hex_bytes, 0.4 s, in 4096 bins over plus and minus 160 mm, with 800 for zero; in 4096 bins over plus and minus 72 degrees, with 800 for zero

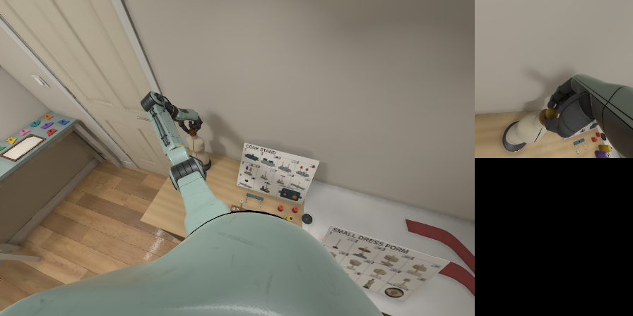R -249 631 646, -1 100 1, 81 0 59, 21, tips 19 36 148, 31 77 150, 8 76 150, -13 52 67. Base. Head 12 54. Camera 983, 0 81 58, 100 0 0

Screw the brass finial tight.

8008008008037F3816C887F17A781180283F80780083880A800800800800800800800800
